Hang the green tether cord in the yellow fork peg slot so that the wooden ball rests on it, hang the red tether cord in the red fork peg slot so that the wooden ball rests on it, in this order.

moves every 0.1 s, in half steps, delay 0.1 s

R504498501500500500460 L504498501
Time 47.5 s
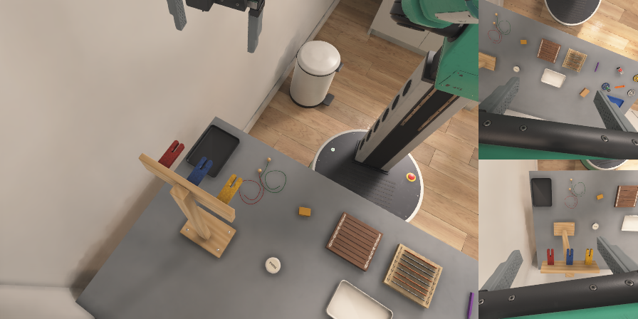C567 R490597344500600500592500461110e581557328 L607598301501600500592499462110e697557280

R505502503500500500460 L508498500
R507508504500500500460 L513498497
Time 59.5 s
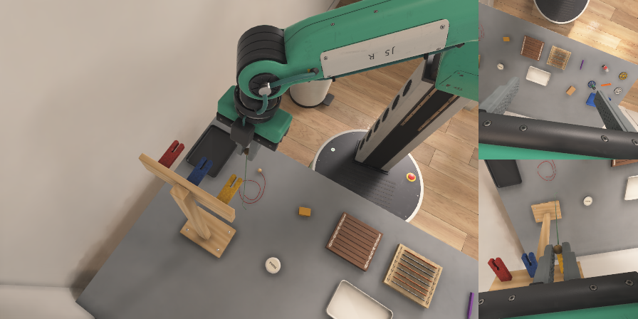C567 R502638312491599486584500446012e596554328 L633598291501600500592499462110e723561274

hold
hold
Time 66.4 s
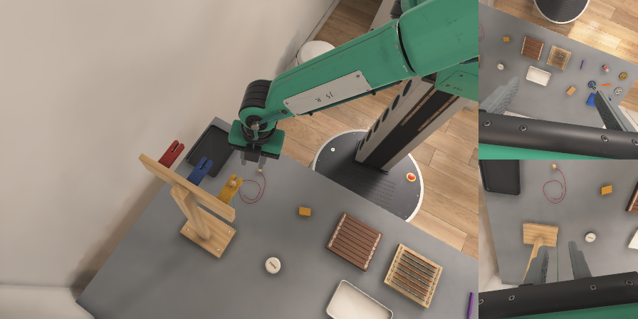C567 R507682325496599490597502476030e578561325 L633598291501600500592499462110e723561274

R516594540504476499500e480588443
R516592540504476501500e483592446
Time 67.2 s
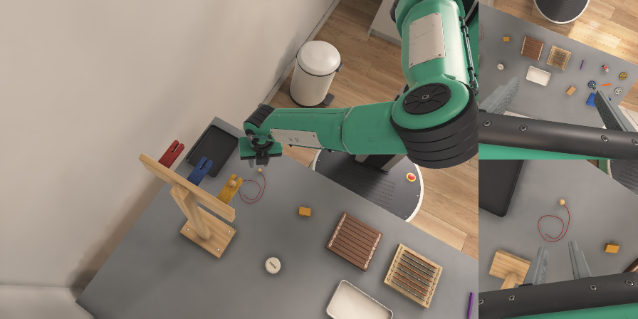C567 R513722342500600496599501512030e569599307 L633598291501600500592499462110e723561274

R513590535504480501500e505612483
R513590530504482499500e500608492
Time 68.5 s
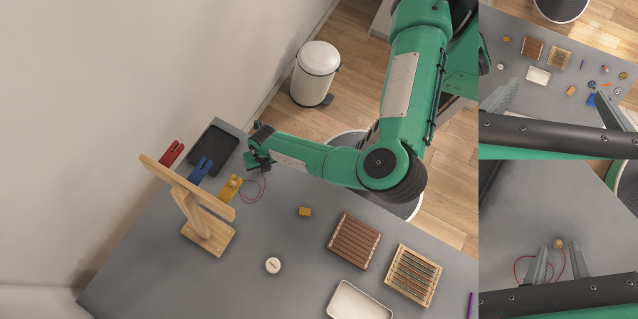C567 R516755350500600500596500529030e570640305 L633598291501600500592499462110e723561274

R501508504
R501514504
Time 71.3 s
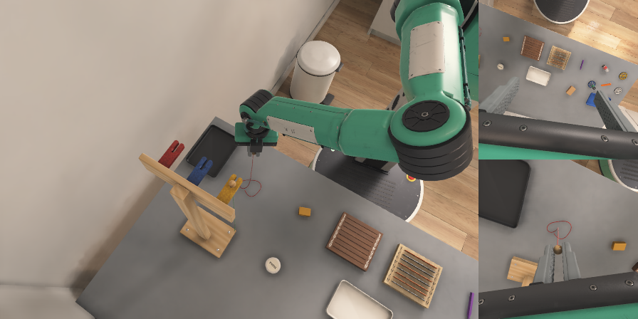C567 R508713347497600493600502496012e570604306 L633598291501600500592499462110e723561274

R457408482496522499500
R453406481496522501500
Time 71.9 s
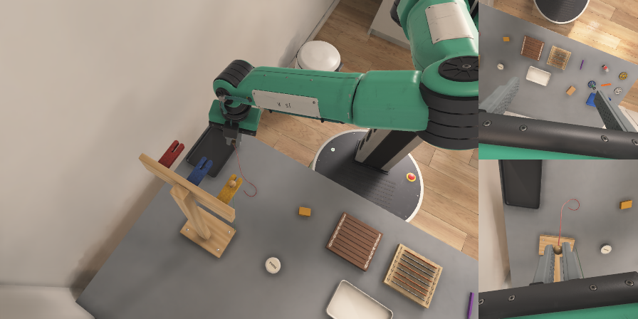C567 R494684341495599490596502473012e572588310 L633598291501600500592499462110e723561274

R455408482494522500500
R456410480496518501500
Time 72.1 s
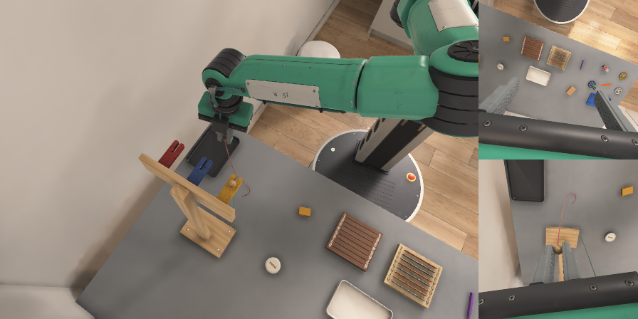C567 R489674339494599488594501465012e571583312 L633598291501600500592499462110e723561274

R458418478498516501500
R463424478498516501500
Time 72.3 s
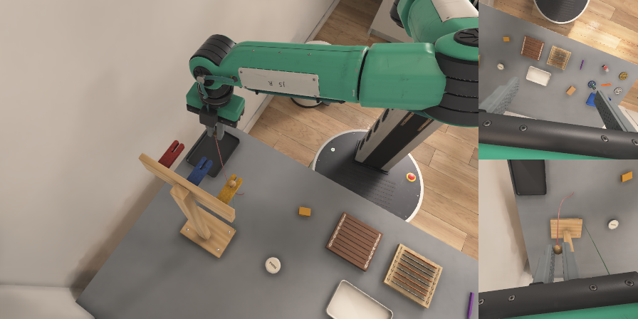C567 R484665337493599487591501459012e571581314 L633598291501600500592499462110e723561274

R468432479498514501500
R472440482496510501500
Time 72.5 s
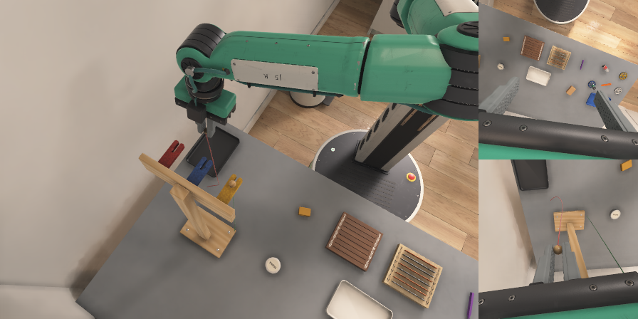C567 R479657335492599487588501453012e570579315 L633598291501600500592499462110e723561274

R477450486498508499500e489486511
R481458487498506499500
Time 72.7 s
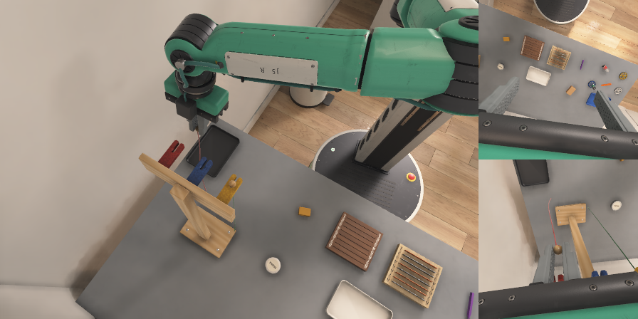C567 R476650332491599486586501450012e570578316 L633598291501600500592499462110e723561274

R487468488498504501500
R492476490
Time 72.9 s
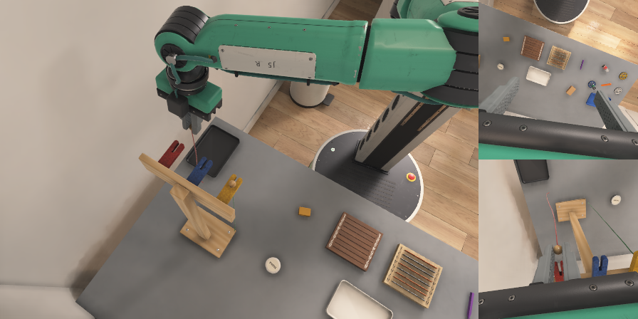C567 R474646331491599486585500448012e569576317 L633598291501600500592499462110e723561274

R496484493
R499490496
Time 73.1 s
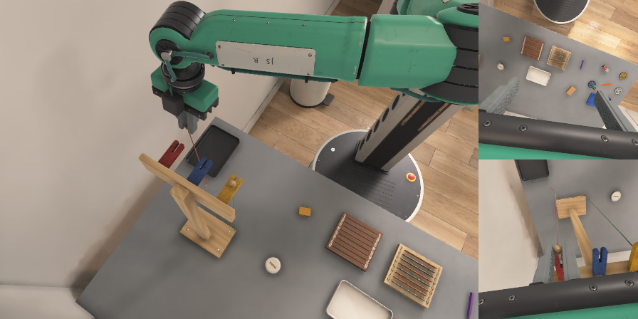C567 R473644329490598485585500447012e568576318 L633598291501600500592499462110e723561274

R501494498
hold
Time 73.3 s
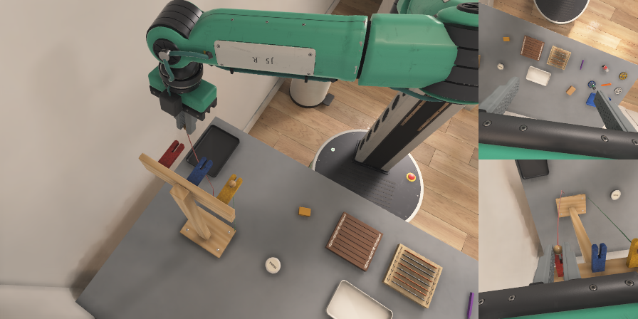C567 R472643329490598485585500447012e568576318 L633598291501600500592499462110e723561274

hold
hold
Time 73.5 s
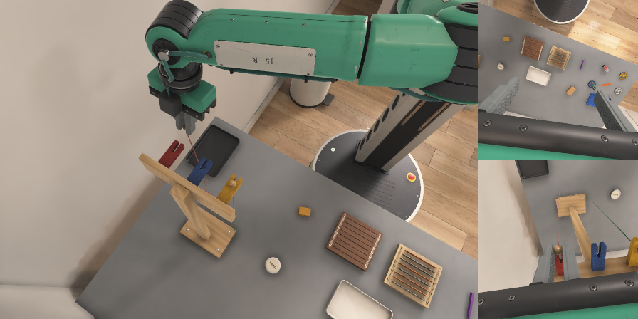C567 R472642328490598485585500447012e568575318 L633598291501600500592499462110e723561274

hold
hold
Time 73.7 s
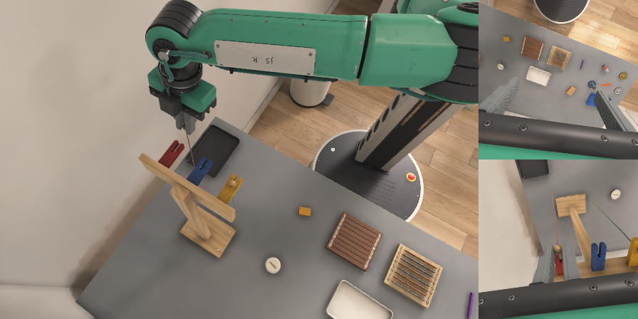C567 R472642329490598485585500447012e568575318 L633598291501600500592499462110e723561274

hold
R504498501
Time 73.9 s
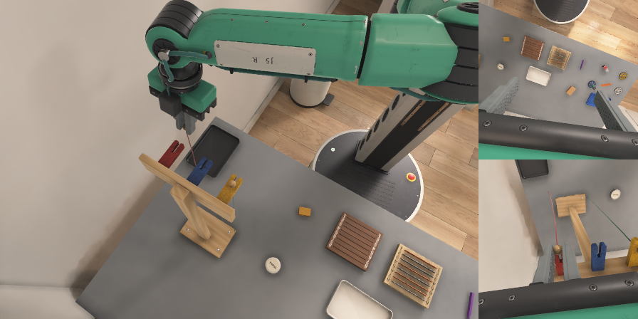C567 R472642329490598485585500447012e568575318 L633598291501600500592499462110e723561274

hold
hold
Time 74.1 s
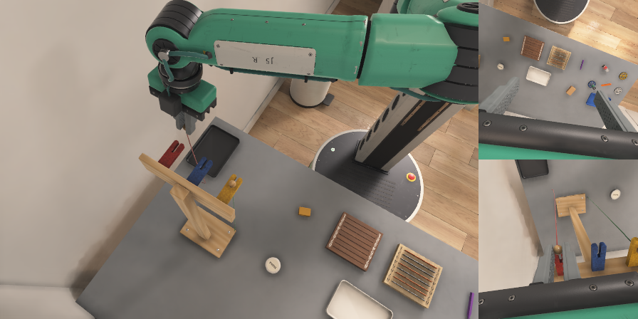C567 R472642328490598485585500447012e568575318 L633598291501600500592499462110e723561274

hold
hold
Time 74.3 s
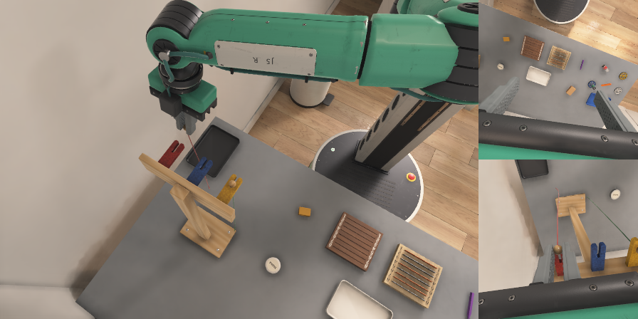C567 R472642328490598485585500447012e568575318 L633598291501600500592499462110e723561274

hold
hold
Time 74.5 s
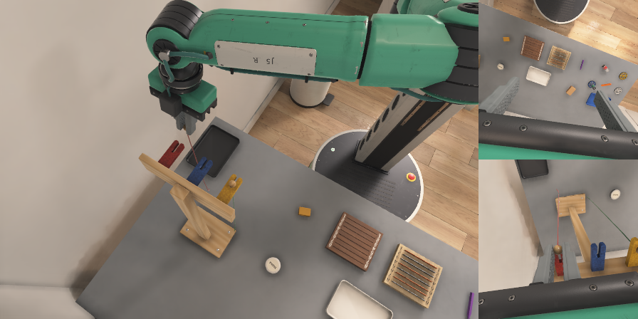C567 R472642328490598485585500447012e568576318 L633598291501600500592499462110e723561274

hold
hold
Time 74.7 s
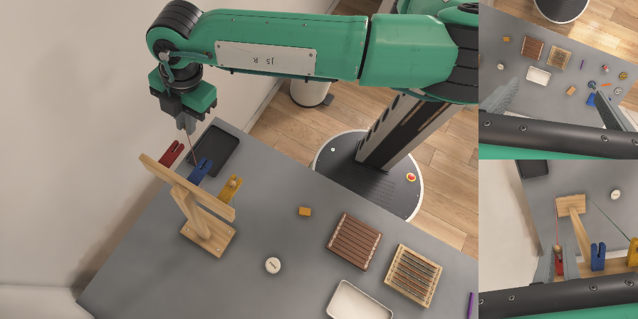C567 R472642328490598485585500447012e568576318 L633598291501600500592499462110e723561274

hold
hold
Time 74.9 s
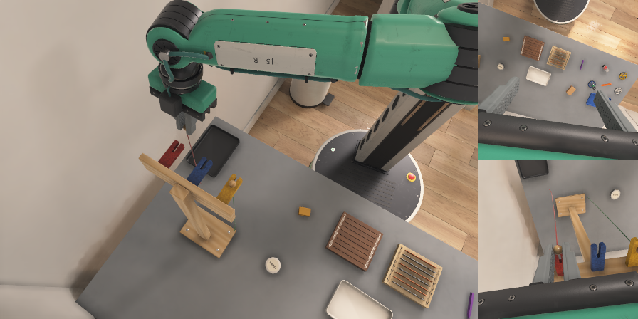C567 R472642328490598485585500447012e568576318 L633598291501600500592499462110e723561274

hold
hold
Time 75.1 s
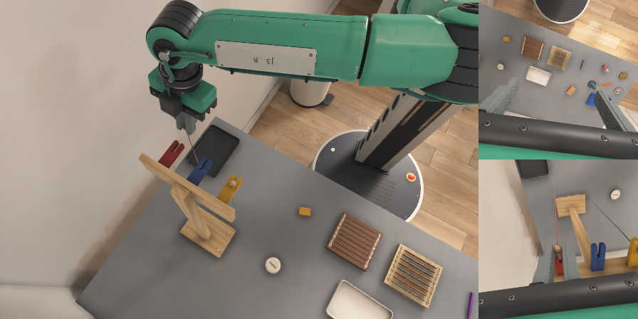C567 R472642328490598485585500447012e568576318 L633598291501600500592499462110e723561274

hold
hold
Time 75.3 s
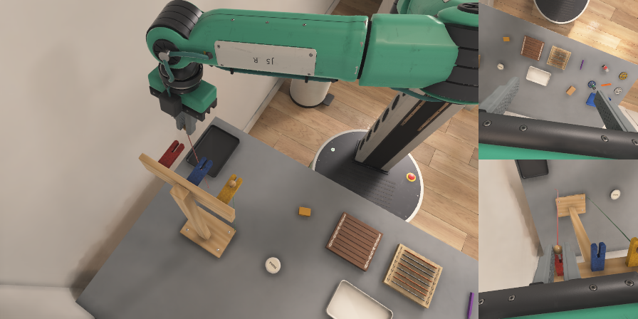C567 R472642328490598485585500447012e568576318 L633598291501600500592499462110e723561274

hold
hold
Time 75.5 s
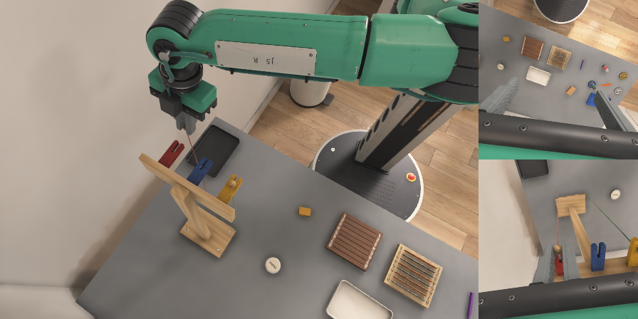C567 R472642328490598485585500447012e568576318 L633598291501600500592499462110e723561274

hold
hold
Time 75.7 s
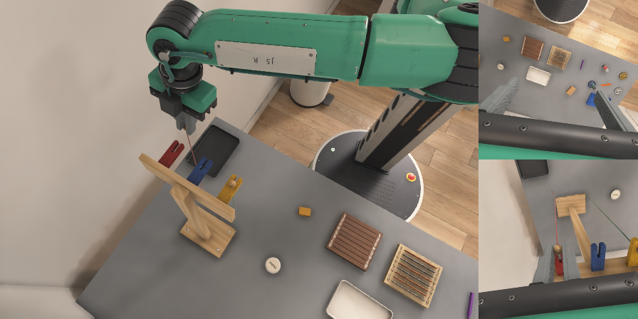C567 R472642328490598485585500447012e568576318 L633598291501600500592499462110e723561274

hold
hold
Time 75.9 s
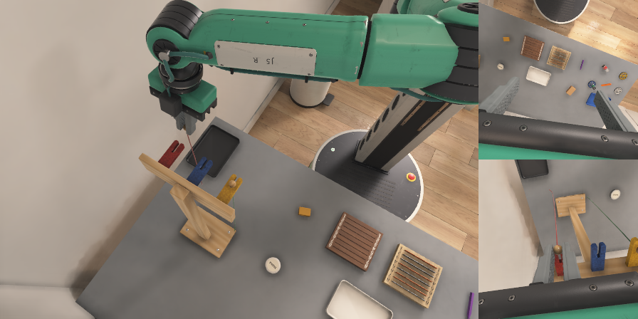C567 R472642328490598485585500447012e568576318 L633598291501600500592499462110e723561274

hold
hold
